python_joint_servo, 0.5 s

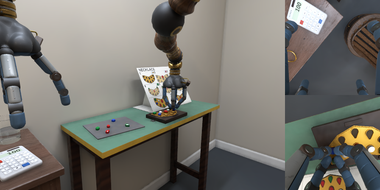R joints -8 52 85 64 -53 -77 -93, 682 -552 54, 0 -1 -100, 81 58 0, 14, tips 0 -16 179, 17 0 179, 0 17 179, -17 0 179. L joints 72 50 -105 130 49 -105 148, 469 219 223, 0 0 -100, 0 -100 0, 195, tips 0 110 179, 110 0 179, 0 -110 179, -110 0 179. Torso joints 527. Camera -4 240 323, 76 -62 -20, -63 -78 0
right.servo_j([-0.144, 0.907, 1.486, 1.111, -0.932, -1.345, -1.627])
right.gripper.move(0.014)
right.move_thumb(0.000, -0.016, 0.179)
right.move_index(0.017, 0.000, 0.179)
right.move_middle(0.000, 0.017, 0.179)
right.move_ring(-0.017, 0.000, 0.179)
left.servo_j([1.255, 0.866, -1.837, 2.263, 0.863, -1.831, 2.580])
left.gripper.move(0.195)
left.move_thumb(0.000, 0.110, 0.179)
left.move_index(0.110, 0.000, 0.179)
left.move_middle(0.000, -0.110, 0.179)
left.move_ring(-0.110, 0.000, 0.179)
torso.move(0.527)

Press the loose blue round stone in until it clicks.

right.servo_j([-0.142, 0.908, 1.484, 1.106, -0.932, -1.345, -1.625])
right.gripper.move(0.000)
right.move_thumb(0.000, -0.006, 0.178)
right.move_index(0.008, 0.000, 0.178)
right.move_middle(0.000, 0.007, 0.178)
right.move_ring(-0.006, 0.000, 0.179)
